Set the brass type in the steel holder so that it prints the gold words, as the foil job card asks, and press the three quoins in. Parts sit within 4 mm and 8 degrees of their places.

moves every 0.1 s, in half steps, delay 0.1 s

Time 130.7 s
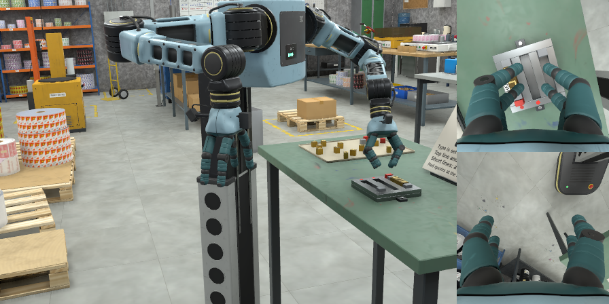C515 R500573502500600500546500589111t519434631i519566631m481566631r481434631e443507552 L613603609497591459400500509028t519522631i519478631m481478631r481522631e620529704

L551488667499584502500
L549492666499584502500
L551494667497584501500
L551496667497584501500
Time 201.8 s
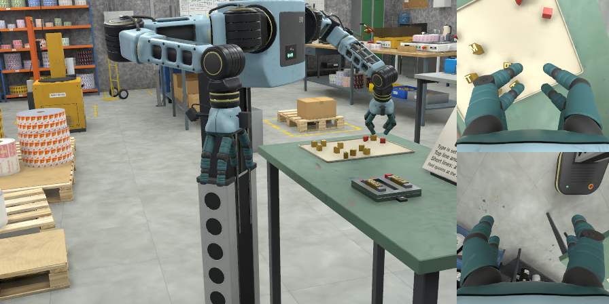C515 R500573502500600500546500589111t519434631i519566631m481566631r481434631e443507552 L640602717507591540598500482029t519523631i519478631m481478631r481522631e589507735

L561514666503522499500
L555516647
L545518619
L530512578
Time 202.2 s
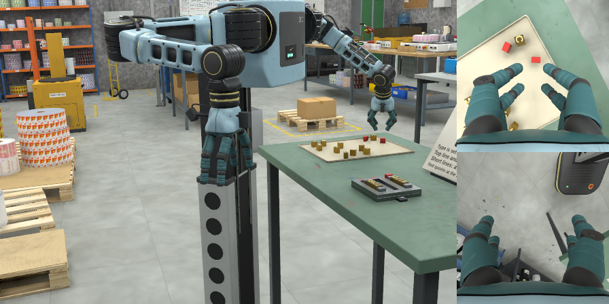C515 R500573502500600500546500589111t519434631i519566631m481566631r481434631e443507552 L649604740511591540596500472029t519523631i519478631m481478631r481522631e585507736

hold
hold
hold
hold
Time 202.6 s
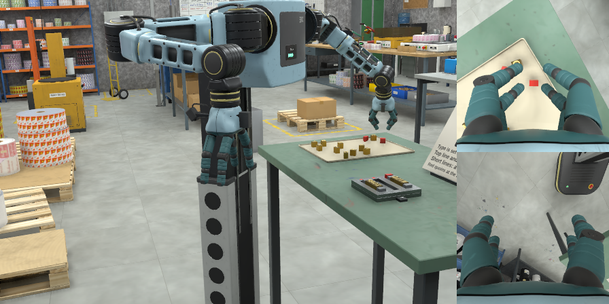C515 R500573502500600500546500589111t519434631i519566631m481566631r481434631e443507552 L653606752513591540595500470029t519523631i519478631m481478631r481522631e588507735

L500500500
L500504500
L503520497
L504540495
